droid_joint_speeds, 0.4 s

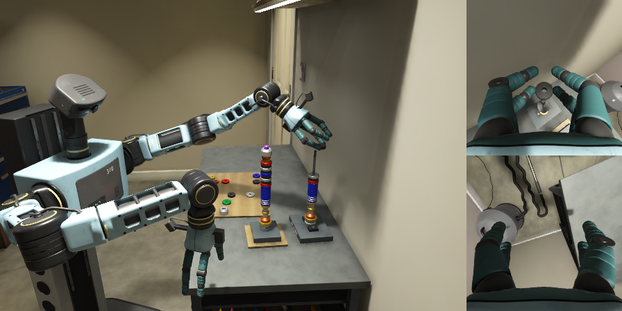R joints 108 36 -96 82 -76 97 136, 530 -174 108, 0 0 -100, 0 100 0, 112, tips 19 -66 131, 19 66 131, -19 66 131, -19 -66 131. L joints 105 23 -63 44 -114 66 -82, 760 229 327, 82 -14 -56, -18 -98 -1, 18, tips 19 18 130, 19 -16 129, -19 -22 131, -19 22 131. Torso joints 489. Base. Camera 810 -774 658, -30 88 -36, 95 31 -2

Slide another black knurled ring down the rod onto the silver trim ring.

[0.00, 0.00, 0.00, 0.00, 0.00, 0.00, 0.00, 0.00, 0.000, 0.000, 0.000, 0.000, 0.000, 0.000, 0.000, 0.000, 0.000, 0.000, 0.000, 0.000, -0.08, 0.17, 0.00, 0.31, -0.01, 0.03, 0.13, 0.84, 0.000, 0.000, 0.000, 0.000, 0.000, 0.000, 0.000, 0.000, 0.000, 0.000, 0.000, 0.000, 0.000, 0.000, 0.000, 0.000]
